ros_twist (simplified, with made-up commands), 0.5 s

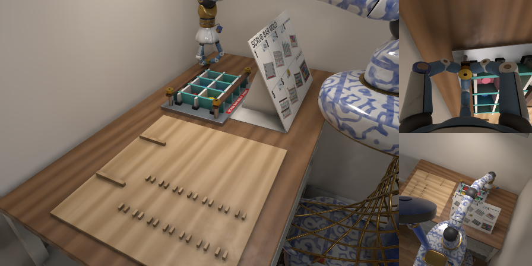R 689 -109 69, 0 0 -100, -81 58 0, 20, tips 0 -19 132, 15 9 131, -17 9 132. Base. Camera 173 880 522, 40 -71 -59, -88 -48 -2

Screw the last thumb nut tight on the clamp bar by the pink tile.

twist: {linear: {x: 0.002, y: 0.002, z: 0.002}, angular: {x: 0.00, y: -0.01, z: -1.47}}
gripper: {position: 0.006}
thumb: {thumb_x: 0.000, thumb_y: 0.000, thumb_z: 0.000}
index: {index_x: 0.002, index_y: 0.002, index_z: 0.001}
middle: {middle_x: -0.003, middle_y: 0.000, middle_z: 0.003}
cmd_vel: {linear: {x: 0.000, y: 0.000}, angular: {z: 0.000}}
